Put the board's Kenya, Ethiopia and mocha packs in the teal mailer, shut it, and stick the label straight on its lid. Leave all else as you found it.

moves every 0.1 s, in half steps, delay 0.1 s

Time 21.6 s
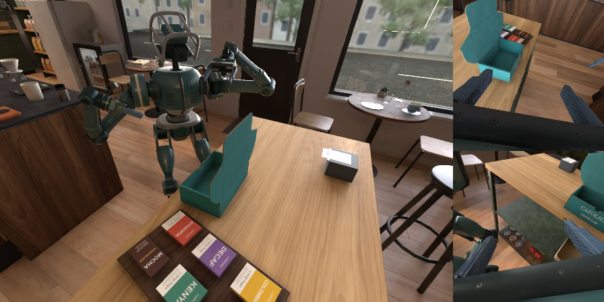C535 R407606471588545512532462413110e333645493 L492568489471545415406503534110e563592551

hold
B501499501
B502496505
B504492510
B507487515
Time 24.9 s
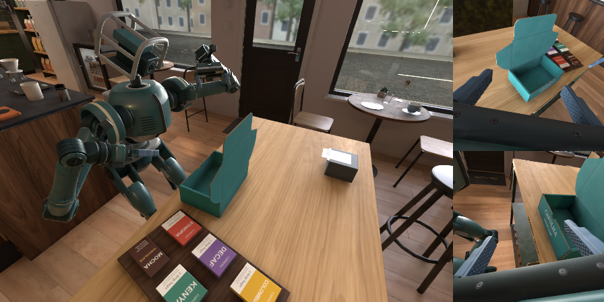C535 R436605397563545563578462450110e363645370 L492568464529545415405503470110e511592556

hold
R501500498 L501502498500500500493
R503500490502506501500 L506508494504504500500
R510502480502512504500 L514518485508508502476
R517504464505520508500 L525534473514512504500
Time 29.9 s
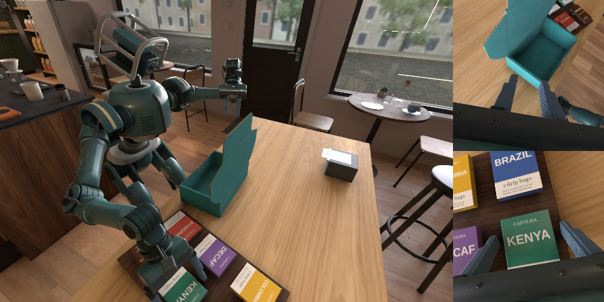C535 R481641302541585466437500422097e398620357 L509591446500573431400500501035e516600540

hold
hold
hold
hold
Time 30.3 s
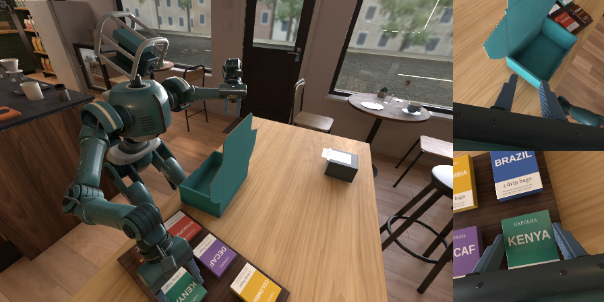C535 R481641302541585466437500422073e398620357 L509591446500573431400500501035e516600540

hold
R500488500
R499474502
R497454505
R496444514500498500500
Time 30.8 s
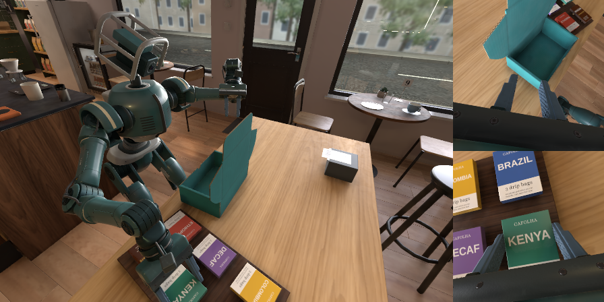C535 R481637302541585466437500422073e398619357 L509591446500573431400500501035e516600540

R492450540500494500500
R489464565500488500500e475512499
R483476586498484499500
R480484600499484497500
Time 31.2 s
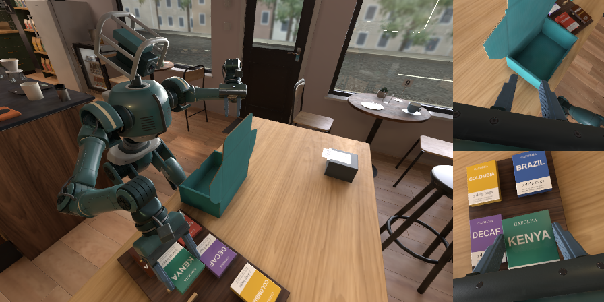C535 R479628310543584468441500420073e396618356 L509591446500573431400500501035e516600540

R476484605501484498500
R476478605501484498500
R480472603501488498500
R486470601500494500500
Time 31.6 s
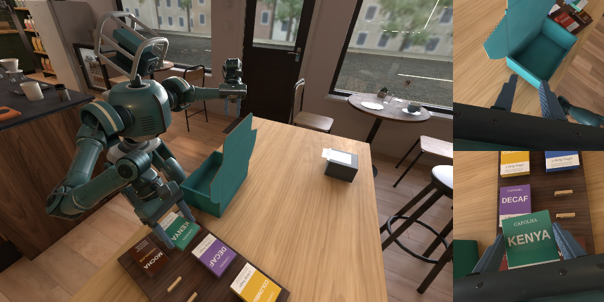C535 R474622335549582472451500413073e387621356 L509591446500573431400500501035e516600540

R500470600500498500500e522492499
R516474601e531472495
R532482599502502501500e541458494
R540492596e554458500
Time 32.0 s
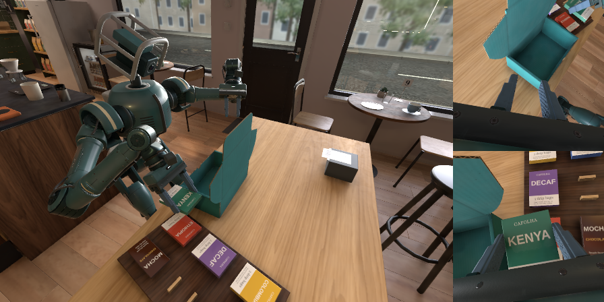C535 R475616356550582472452499412073e390618355 L509591446500573431400500501035e516600540

R544500597502500501500e558462505
R546502598502498501500e562460509
R547504596e564458513
R545506595502496501500e568466520
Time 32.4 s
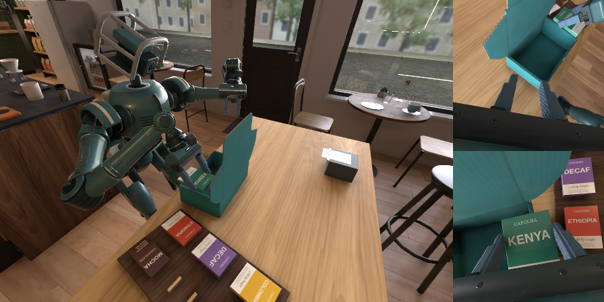C535 R485616377549583472451499413073e403609356 L509591446500573431400500501035e516600540

R544508590e568472527
R541508583502496501500e564476529
R530506562e548486524
R518504539e528496515
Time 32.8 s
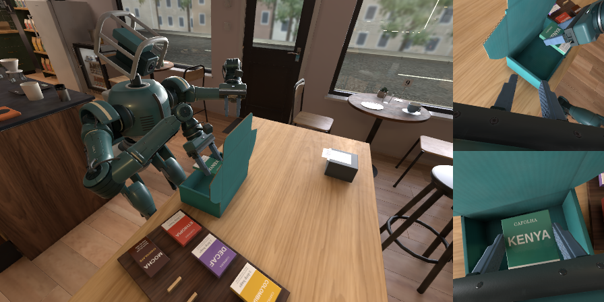C535 R494617394549583474453499412073e417603361 L509591446500573431400500501035e516600540

R509500517e514496508
hold
hold
R500500500
R500500500
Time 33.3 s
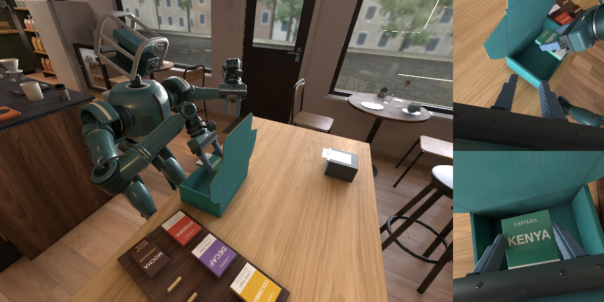C535 R496618399549583474454500411073e421602364 L509591446500573431400500501035e516600540

R503510499
R505522496
R512540491502498501500
R519558488
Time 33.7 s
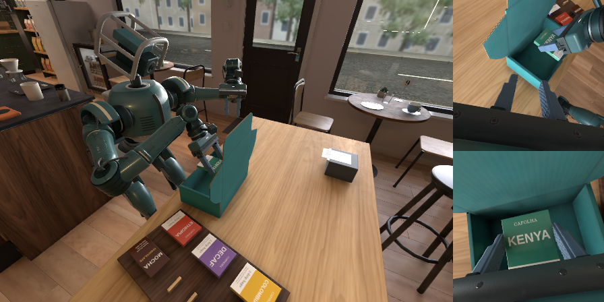C535 R497621398549583474454500411073e421603364 L509591446500573431400500501035e516600540

R520570486501500503500
R520572486
R516566489
R512556491
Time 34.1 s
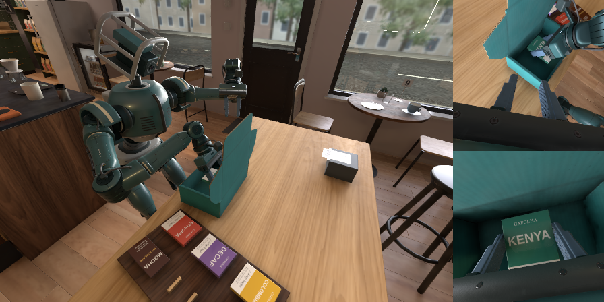C535 R502636396548584475454500411073e420610364 L509591446500573431400500501035e516600540

R508542495
R504530498
R501520498
R500512500500500500518
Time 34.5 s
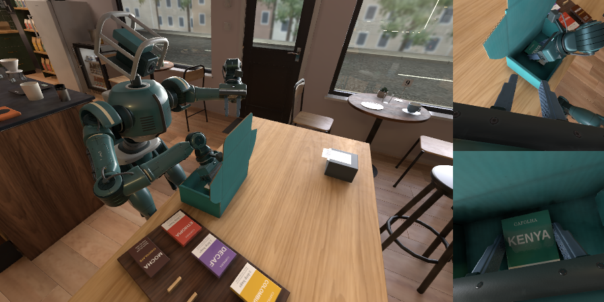C535 R503645395548584475454500411073e418615364 L509591446500573431400500501035e516600540

R500508500
R500508500502500501500
hold
hold
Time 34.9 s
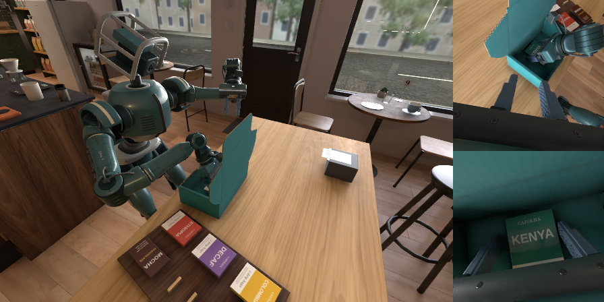C535 R503645395549584475455499411091e419615364 L509591446500573431400500501035e516600540

hold
R498494496
R498478496
R496448500
R491428506
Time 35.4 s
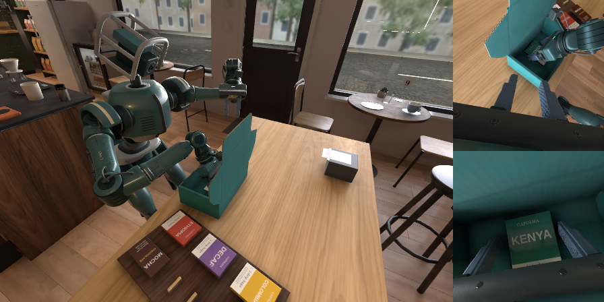C535 R503642394548584475454500411091e419614364 L509591446500573431400500501035e516600540

R484414507
R476414502500500500503
R463428484500504500500
R451450461500506500505
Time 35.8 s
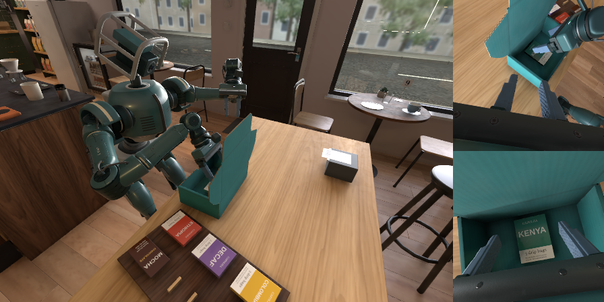C535 R499623395548584475454500411094e420606363 L509591446500573431400500501035e516600540

R441474439500508500500
R435488426500510500504
R433496422500512500500
R434496420500512500503
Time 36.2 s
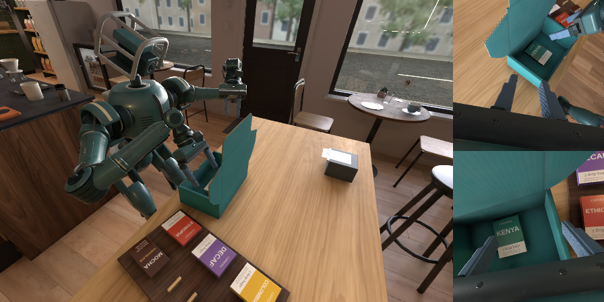C535 R485618381547584472448500414102e407604357 L509591446500573431400500501035e516600540

R432496419499512502500
R434496420499510502504
R436496424500510500500
R439496431500510500500
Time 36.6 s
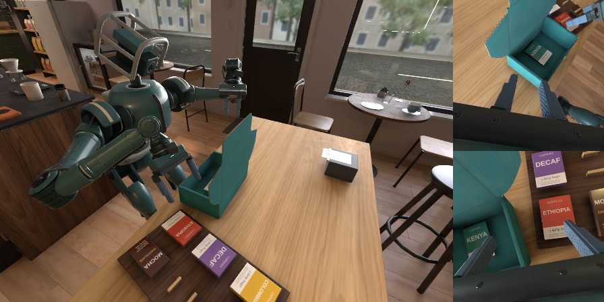C535 R471617364544584468441500419109e388603352 L509591446500573431400500501035e516600540

R455496447500508500500
R473498467
R489500484
hold
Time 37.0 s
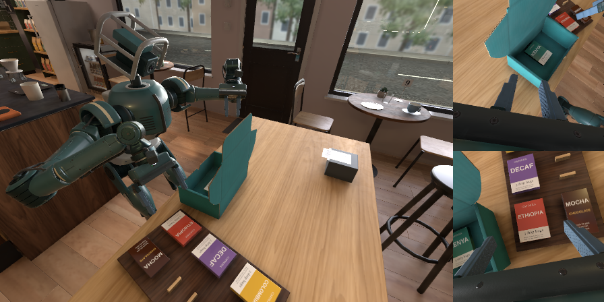C535 R462617354543584466438500422109e374603352 L509591446500573431400500501035e516600540

R500500500
hold
R500500500500502500500
hold
R503504499
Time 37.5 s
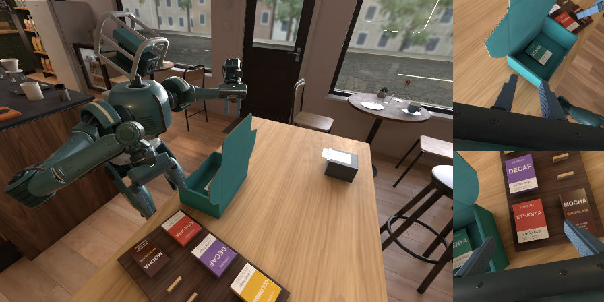C535 R462617354543584466437500422109e374602352 L509591446500573431400500501035e516600540

R508512495
R517524487501500503495e505504499
R527540479e512508500
R534550471502502501494e516514500
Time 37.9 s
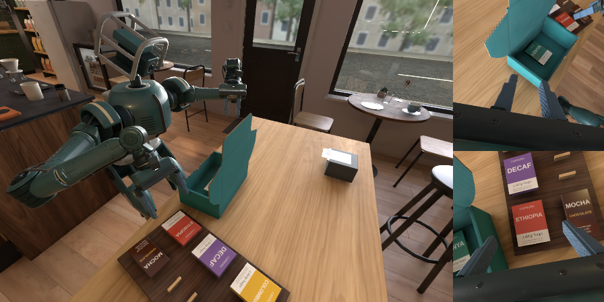C535 R465620352542584466437500422104e375603352 L509591446500573431400500501035e516600540

R535556470503502502500
R532554475
R523550481
R514544488499500502500
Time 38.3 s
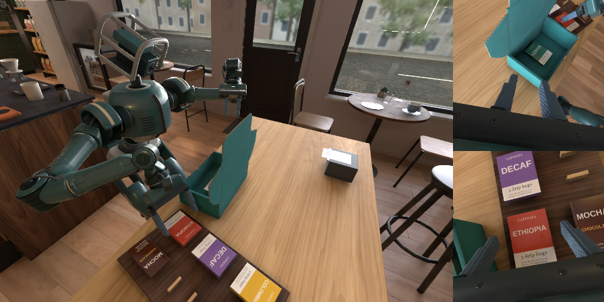C535 R472632346540586467437500423098e378607352 L509591446500573431400500501035e516600540

R510536492
R506528494
R504520498
R501510498
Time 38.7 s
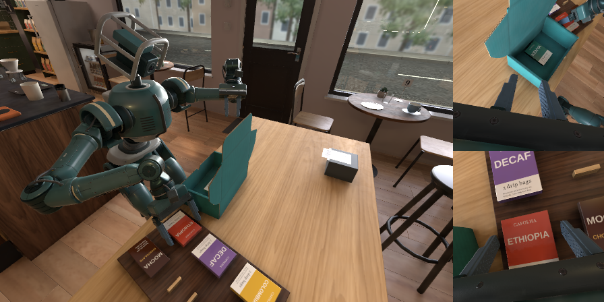C535 R473640345539586467437499423098e379609353 L509591446500573431400500501035e516600540

hold
hold
R500498500501500498471
hold
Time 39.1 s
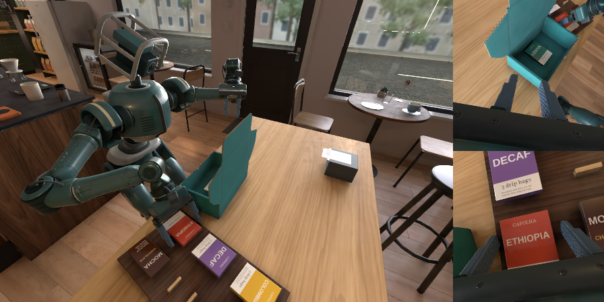C535 R474640345540586467437500423098e379610353 L509591446500573431400500501035e516600540

R500500500
hold
hold
hold
